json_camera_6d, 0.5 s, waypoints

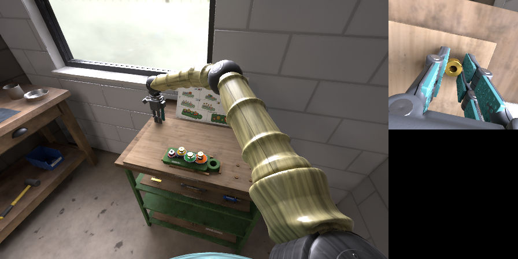R -216 -66 1075, 0 77 64, 36 -59 72, 23. Base. Head -29 40. Camera 675, 0 -77 -64
{"arm": {"position": [-0.216, -0.066, 1.075], "rotation": [-0.932, -0.232, 0.279, 0.363, -0.594, 0.718], "gripper": 0.023}, "base": [0.000, 0.000, 0.000], "head": [-0.513, 0.695]}

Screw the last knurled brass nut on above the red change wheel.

{"arm": {"position": [-0.215, -0.087, 1.056], "rotation": [-0.955, -0.190, 0.229, 0.297, -0.608, 0.736], "gripper": 0.000}, "base": [0.000, 0.000, 0.000], "head": [-0.512, 0.694]}
